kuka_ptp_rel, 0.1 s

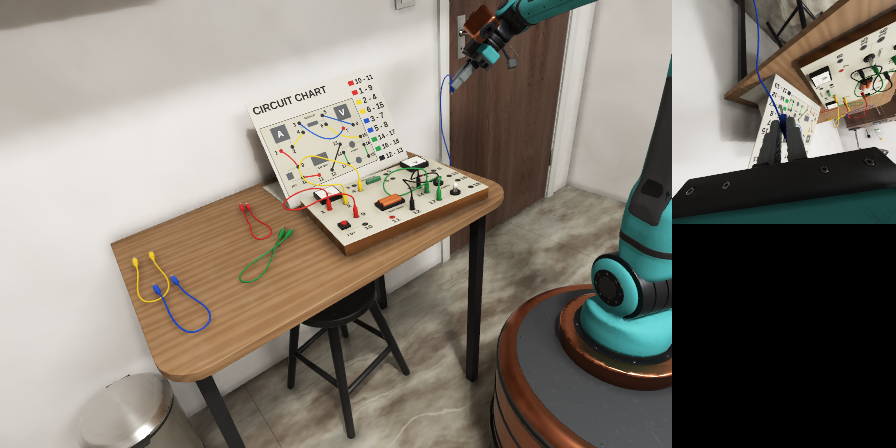R joints -1 -5 111 49 74 -99, 612 170 972, 7 72 -69, -100 8 -2, 9. Base. Camera -513 671 1298, 85 -8 -52, -18 -97 -15

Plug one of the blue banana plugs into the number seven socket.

PTP_REL {A1 -1.60, A2 -0.30, A3 1.35, A4 0.89, A5 -0.39, A6 -0.90}
GRIP(0.0)
